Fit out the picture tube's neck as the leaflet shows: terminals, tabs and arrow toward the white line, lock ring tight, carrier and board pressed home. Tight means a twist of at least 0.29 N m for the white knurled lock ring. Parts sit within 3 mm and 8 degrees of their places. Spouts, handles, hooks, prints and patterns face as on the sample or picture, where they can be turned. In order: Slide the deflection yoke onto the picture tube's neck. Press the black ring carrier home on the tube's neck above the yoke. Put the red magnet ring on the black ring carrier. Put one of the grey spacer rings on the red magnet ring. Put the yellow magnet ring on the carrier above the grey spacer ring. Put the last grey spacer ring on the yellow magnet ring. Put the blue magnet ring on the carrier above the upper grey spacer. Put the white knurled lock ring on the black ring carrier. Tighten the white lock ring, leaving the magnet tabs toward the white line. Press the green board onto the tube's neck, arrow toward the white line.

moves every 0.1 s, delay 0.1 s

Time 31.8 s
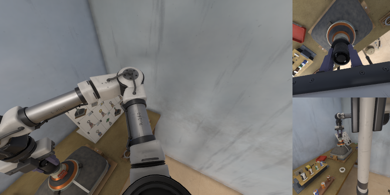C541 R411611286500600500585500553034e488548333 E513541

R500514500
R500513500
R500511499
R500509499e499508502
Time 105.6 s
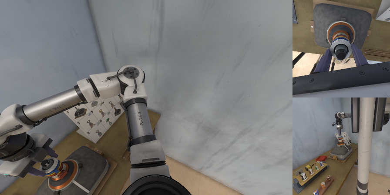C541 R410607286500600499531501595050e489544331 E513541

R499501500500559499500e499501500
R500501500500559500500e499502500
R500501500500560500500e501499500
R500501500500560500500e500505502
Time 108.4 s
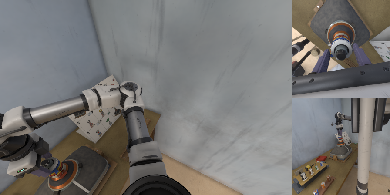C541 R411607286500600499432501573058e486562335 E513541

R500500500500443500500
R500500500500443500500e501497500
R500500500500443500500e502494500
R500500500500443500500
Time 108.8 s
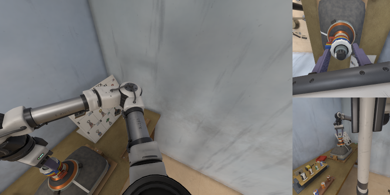C541 R411607286500600499400500503058e486562335 E513541

R500501500500443500500
R500501501500444500500e502496500
R500500500500444500500
R500499500500443500500
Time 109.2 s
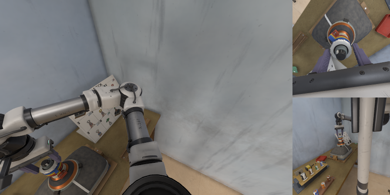C541 R411608286500600499427500431058e486562335 E513541

R500500500500443500500
R500500500500443500500
R500500500500447500500
R500500499500465500500
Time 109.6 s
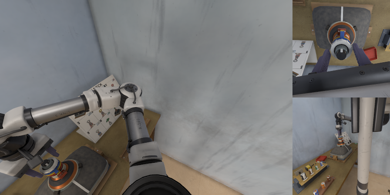C541 R411607286500600499498499400058e485566335 E513541

R500500500
R500500500500497500500
R500500500500500500481
hold
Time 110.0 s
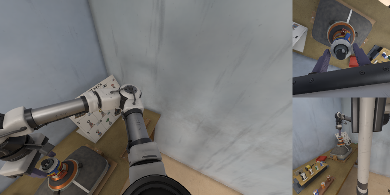C541 R411607286500600499520499402058e484567335 E513541

hold
R500500500
hold
hold
R500501500500508500500e504487500
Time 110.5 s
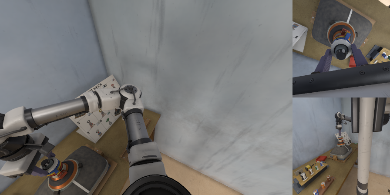C541 R411607286500600499519499402049e484567335 E513541

R500502500500518500500e506477499
R500502500500535500500
R500502500500549500500
R500502500500558500500
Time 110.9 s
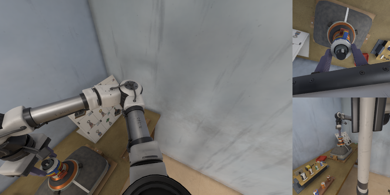C541 R410608286500600499486499401049e486560335 E513541

R500502500500559500500
R500502500500560500500
R500502500500560499500
R500502499500560499500e502489498
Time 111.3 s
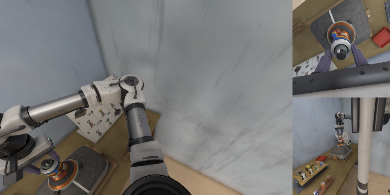C541 R410608286500600499418499443049e488553334 E513541

R500502499500560500500
R500502499500560500500
R500502499500559499500
R500502499500559499500
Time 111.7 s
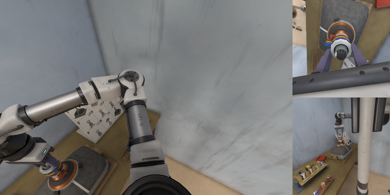C541 R410607286500600499402500522049e488547332 E513541

R500502499499560499500e501490497
R500502499499560500500e501497499
R500502499500560500500e499506502
R500502499500560500500
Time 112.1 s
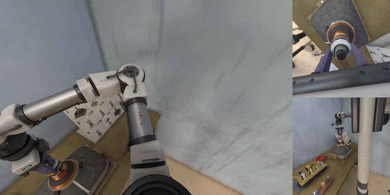C541 R410607286500600499450500586049e489544331 E513541

R500501499499560500500e499506502
R500501500499560500500e500503501
R500501500499559500500e500500500
R500501500500559500500e500501500
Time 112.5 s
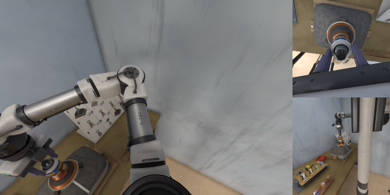C541 R410608286500600499530501595049e489544332 E513541

R500501500500560500500
R500501500500560500500e499505501
R500501500500560500500e500502501
R500501500499559500500e499506502
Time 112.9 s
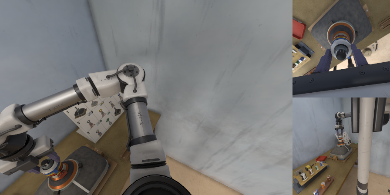C541 R410608286500600500590500543049e489545332 E513541

R500501500500559500500e500502501
R500501500500559500500
R500501500500556500510
R500501500500537500509
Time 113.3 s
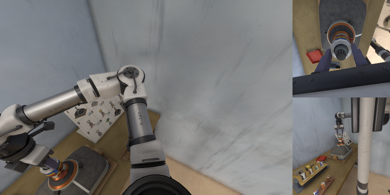C541 R410608286500600499593500463049e489542331 E513541

hold
hold
R500500500500500500500
hold
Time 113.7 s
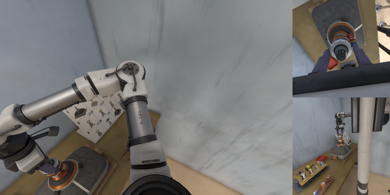C541 R410608286500600499582500443058e489541330 E513541

R500499500500496500500
R500500500500478500500
R500500500500458500500e497518506
R500500500500446500500
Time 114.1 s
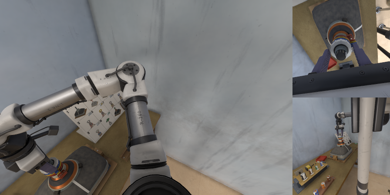C541 R410608286500600499591500459058e489544331 E513541

R500500500500444500500
R500500500500443500500
R500500500500443500500
R500500500500443500500e496519504
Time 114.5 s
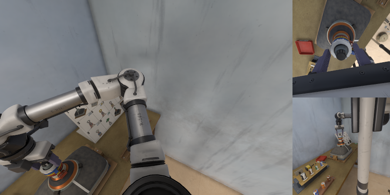C541 R411608286500600499593500536058e488551333 E513541

R500500500500444500500
R499500500500444501500
R499500500500444501500
R500500499500443500500e496516502
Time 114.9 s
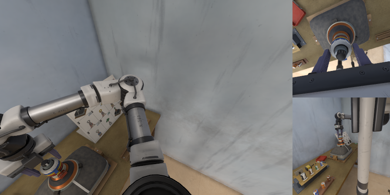C541 R410608286500600499541501591058e487558335 E513541

R500500500500443500500
R500500500500443500500
R500500500500444500500
R500500500500444500500e499502500
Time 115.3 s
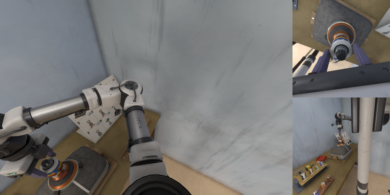C541 R410608286500600499464501593058e486563335 E513541

R500500500500444500500e501497500
R500500500500443500500
R500500500500443500500
R500500500500443500500e501497500
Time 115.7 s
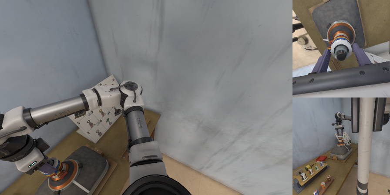C541 R410608286500600499408501540058e485564335 E513541

R500501500500444500500e503492500
R500500500500444500500
R500500500500443500500
R500500500500443500500e502499501
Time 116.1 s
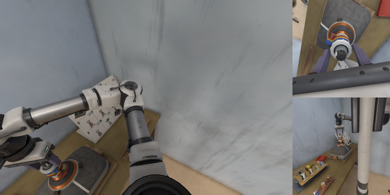C541 R410608286500600499407500464058e485563335 E513541

R500500500500443500500
R500500500500444500500
R500500500500444500500
R500500500500443500500
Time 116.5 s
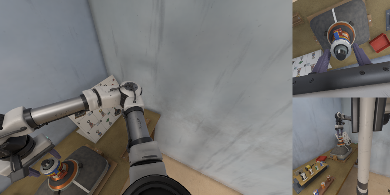C541 R410608286500600499460499408058e485565335 E513541

R500500500500447500500
R500500500500465500500
hold
hold
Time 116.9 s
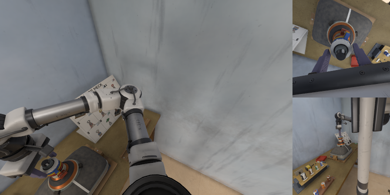C541 R411608286500600499519499402058e485568335 E513541

R500500500500500500481
hold
hold
hold
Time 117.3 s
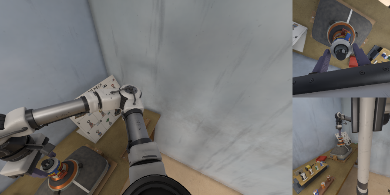C541 R411608286500600499519499402050e485568335 E513541

hold
hold
R500501500500508500500
R500502500500518500500
R500502500500535500500
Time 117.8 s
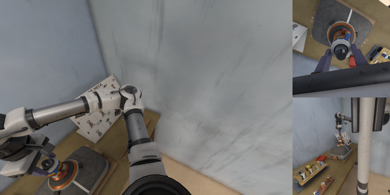C541 R410608286500600499513499401050e485567335 E513541

R500502500500549500500
R500502500500558500500
R500502500500560500500
R500502500500560500500
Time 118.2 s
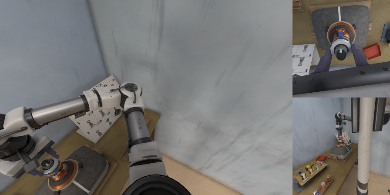C541 R410608286500600499448499415050e486562335 E513541

R500502500500560499500
R500502499500560499500
R500502499500560500500
R500502499500560500500
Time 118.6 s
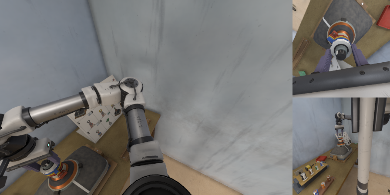C541 R410608286500600499402500480050e487556334 E513541

R500502499499560500500
R500502499499560499500
R500502499500560499500
R500502499500560499500
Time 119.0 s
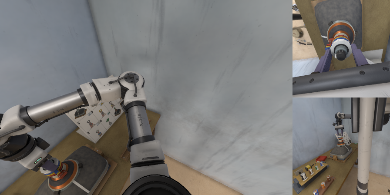C541 R410608286500600499419500559050e488549333 E513541

R500502499500560499500
R500501499499560500500e501498499
R500501500499560500500e501503501
R500501500499560500500e501500500
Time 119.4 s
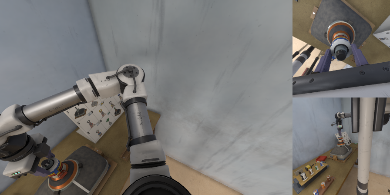C541 R410608286500600499488501599050e489546332 E513541

R500501499500560499500e499500500
R500501499500560499500
R500501500500557500500e500505502
R500501500500545500500e500508503
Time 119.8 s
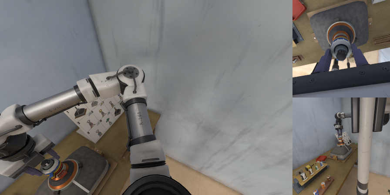C541 R410608286500600499565500576050e489544331 E513541

R500501500500531500500
R500501500499522500500
R500501500500520500500
R500501500500520500500
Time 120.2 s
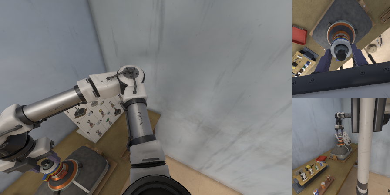C541 R410608286500600499591501542050e489544332 E513541

R500501500500520500500
R500501500500519500500e500504502
R500501500500519500500e499513505
R500501500500520500500
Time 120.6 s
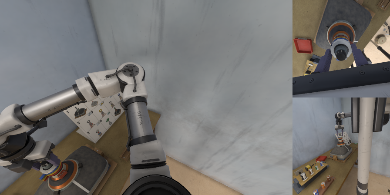C541 R410608286500600499599500515050e489545332 E513541

R500501500500520500500
R500501500500520500500
R500501500500522500500
R500501500500535500500
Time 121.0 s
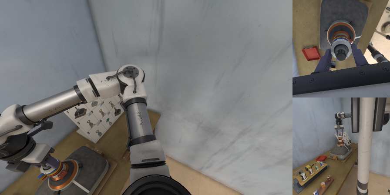C541 R410608286500600499599500487050e489543331 E513541

R500501500500545500510e502487495
R501501500500535500508
hold
hold
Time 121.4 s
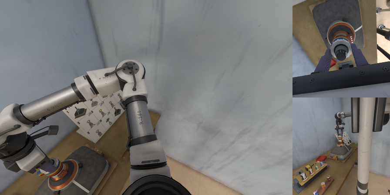C541 R410608286500600499582500443050e490539330 E513541

hold
hold
R499500500500496500500
R499500500500477500500
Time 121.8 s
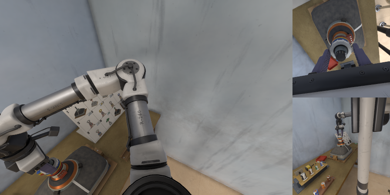C541 R411608286500600499582500443058e490540330 E513541

R499500500500456500500
R500500500500443500500
R500499500500440500500e497523508
R500500500500440500500
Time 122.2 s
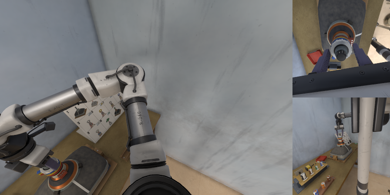C541 R410608286500600499600500500058e489546332 E513541

R500500500500440500500
R500500500500440501500
R500500499499440501500
R500500500500440500500e497520504
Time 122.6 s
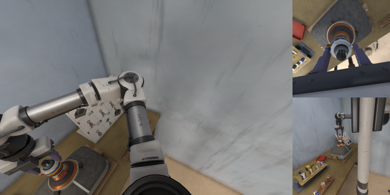C541 R411608286500600499567501574058e488554334 E513541

R500500500500440500500
R500500500500440500500
R500500500500440500500
R500500500500440500500
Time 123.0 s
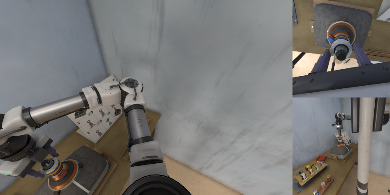C541 R411608286500600499490501599058e486561335 E513541

R499500500500440501500
R499500500500440501500e500506501
R500500500500440500500e501497500
R501500500500440500500
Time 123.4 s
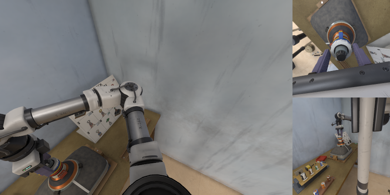C541 R410608286500600499419500559058e486563335 E513541

R500500500500444500500
R500500500500463500500
hold
R500500500500497500500
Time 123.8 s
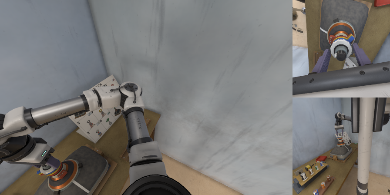C541 R411608286500600499400500500058e485564335 E513541

R500500500500500500481
hold
hold
hold
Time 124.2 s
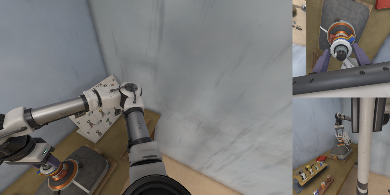C541 R410608286500600499400500499058e485564335 E513541

hold
hold
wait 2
R500503500500505500500
R500505500500510500500
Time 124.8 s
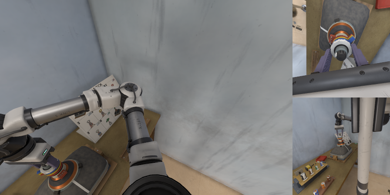C541 R410608286500600499400500501050e485564335 E513541

R500507500500512500500
R500510500500512500500
R500510500500508500500
hold
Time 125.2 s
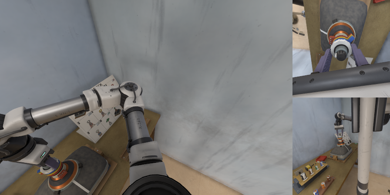C541 R410608286500600499401500515050e485563336 E513541

hold
R500510500500510500500
R500510500500516500500
R500510500499514500500
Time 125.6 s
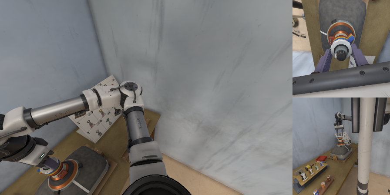C541 R410608286500600500403500526050e485563335 E513541

hold
hold
hold
R500512500500508499500
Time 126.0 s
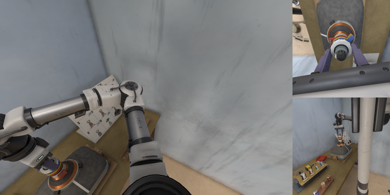C541 R410608286500600499405500530050e486562335 E513541

R500513500500515499500
R500513500500513500500
R500513500499507500500
hold
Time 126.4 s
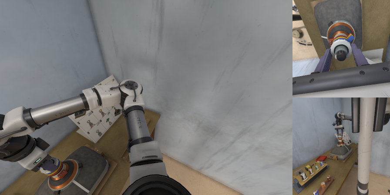C541 R410608286500600500410500543050e486561335 E513541

hold
R500513500499507499500
R500514500499511499500
R500514500500510499500
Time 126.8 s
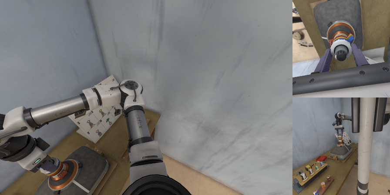C541 R410608286499600499413500550050e486561335 E513541

hold
hold
hold
R500513500499506500500
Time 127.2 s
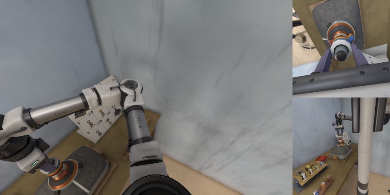C541 R410608286500600500415500553050e486561335 E513541

R500513500499510500500
R500513500499509499500
hold
hold
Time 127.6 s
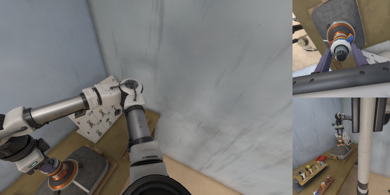C541 R410608286499600499420500560050e486560335 E513541

R500515500500507499500
R500517500499511499500e501509502
R500517500499509499500e499509501
Re499510501
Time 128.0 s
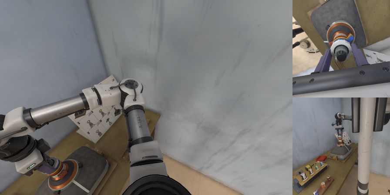C541 R410609286499600499426500567050e486561335 E513541

hold
hold
hold
R500508500
R500502500
